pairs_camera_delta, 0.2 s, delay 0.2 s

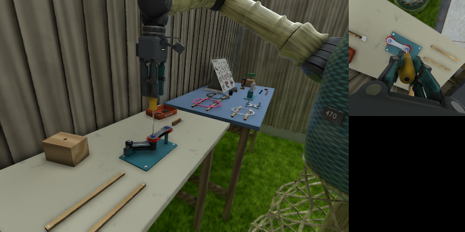R -65 -80 539, -6 92 38, -35 33 -87, 25. Camera 369, 6 -92 -38

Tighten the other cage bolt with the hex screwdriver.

position x=-1 y=+4 z=+1 grip=-25
